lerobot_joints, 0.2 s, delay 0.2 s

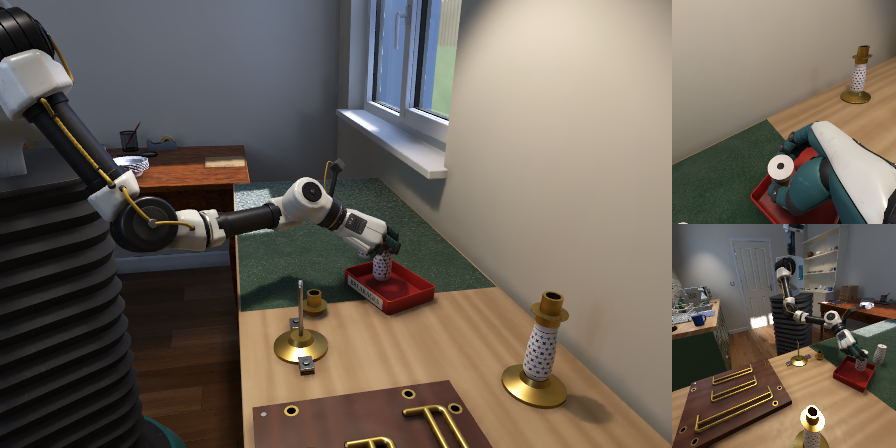R joints 17 22 71 -20 -44 110, 586 -490 100, 72 7 -69, 12 -99 2, 29, tips 15 23 124, 24 65 125, 6 69 126, -10 43 56, -22 42 51. Torso joints 413. Base. Camera -187 -1067 526, 68 64 -37, 69 -72 2
{"j1.pos": 17.0, "j2.pos": 21.9, "j3.pos": 70.6, "j4.pos": -20.4, "j5.pos": -43.7, "j6.pos": 110.2, "grip.pos": 30, "thumb_x.pos": 14.6, "thumb_y.pos": 23.1, "thumb_z.pos": 124.2, "index_x.pos": 23.6, "index_y.pos": 65.4, "index_z.pos": 125.2, "middle_x.pos": 5.9, "middle_y.pos": 69.0, "middle_z.pos": 125.9, "ring_x.pos": -10.0, "ring_y.pos": 43.1, "ring_z.pos": 55.5, "little_x.pos": -21.9, "little_y.pos": 41.8, "little_z.pos": 50.6, "t1.pos": 412.7, "forward.pos": 0.0, "left.pos": 0.0, "turn_left.pos": 0.0}

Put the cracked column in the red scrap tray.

{"j1.pos": 17.3, "j2.pos": 21.4, "j3.pos": 68.0, "j4.pos": -22.0, "j5.pos": -41.7, "j6.pos": 111.4, "grip.pos": 15, "thumb_x.pos": 16.8, "thumb_y.pos": 45.2, "thumb_z.pos": 118.3, "index_x.pos": 22.0, "index_y.pos": 56.2, "index_z.pos": 122.9, "middle_x.pos": 6.0, "middle_y.pos": 56.1, "middle_z.pos": 121.3, "ring_x.pos": -10.2, "ring_y.pos": 43.3, "ring_z.pos": 55.3, "little_x.pos": -21.5, "little_y.pos": 41.8, "little_z.pos": 50.5, "t1.pos": 412.7, "forward.pos": -0.2, "left.pos": 0.0, "turn_left.pos": 0.0}
